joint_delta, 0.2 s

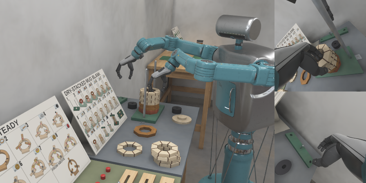R joints 113 45 -96 86 -116 78 -111, 656 -300 173, 0 0 -100, 91 -42 0, 41, tips 15 19 125, 21 75 125, 4 75 125. L joints 106 -3 -89 90 57 -88 86, 512 -111 144, 0 -1 -100, -99 13 0, 42, tips 15 -18 124, 21 -75 125, 4 -75 126. Torso joints 214. Base. Camera 1036 1387 652, -25 -92 -31, -97 25 4

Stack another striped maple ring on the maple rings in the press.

R500500500500500500500499t500500500i500500500m500500500 L512509514508512489492501t500500500i500500500m500500500 B500500500
